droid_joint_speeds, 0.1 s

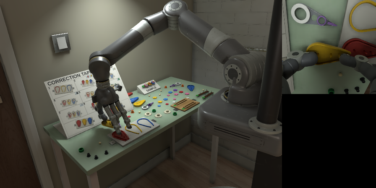R joints 19 60 65 100 -80 75 -133, 558 241 53, -4 0 -100, -100 5 4, 38, tips 0 -32 158, 30 101 173, 0 29 160, -30 101 173. Torso joints 674. Base. Camera -177 801 569, 63 -67 -39, -75 -66 -7

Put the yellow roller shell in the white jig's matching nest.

[0.48, -0.26, 0.14, 0.78, 0.04, -0.35, 0.48, 0.85, 0.000, 0.000, 0.000, 0.000, 0.000, 0.000, 0.000, 0.000, 0.000, 0.000, 0.000, 0.000, 0.000, 0.000, 0.000, 0.00]
